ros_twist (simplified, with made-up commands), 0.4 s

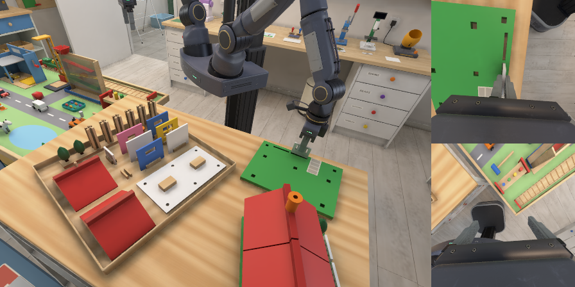R 373 -242 1050, 0 0 -100, 0 -100 0, 110. L 32 637 820, 3 -5 -100, -86 -51 0, 5. Base. Camera 620 1011 1345, -40 -65 -65, -87 49 4

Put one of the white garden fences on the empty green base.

right_twist: {linear: {x: 0.000, y: 0.000, z: 0.000}, angular: {x: 0.00, y: 0.00, z: 0.00}}
right_gripper: {position: 0.110}
left_twist: {linear: {x: 0.004, y: 0.006, z: -0.007}, angular: {x: 0.00, y: 0.00, z: 0.00}}
left_gripper: {position: 0.000}
cmd_vel: {linear: {x: 0.000, y: 0.000}, angular: {z: 0.000}}
